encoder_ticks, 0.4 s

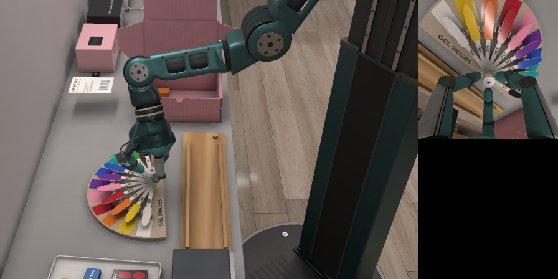R joints 29 21 59 31 -91 70, 446 -162 72, -3 -13 -99, -20 -97 14, 33, tips 0 -25 152, 21 12 152, -21 12 152. Torso joints 839. Base. Camera 869 624 897, -46 -62 -64, -82 58 3
2379,2292,2718,2395,1014,2846,33,0,-25,152,21,12,152,-21,12,152,839,0,0,2048

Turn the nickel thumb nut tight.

2363,2342,2626,2291,900,2520,33,0,-24,152,21,13,152,-22,12,152,839,0,0,2048
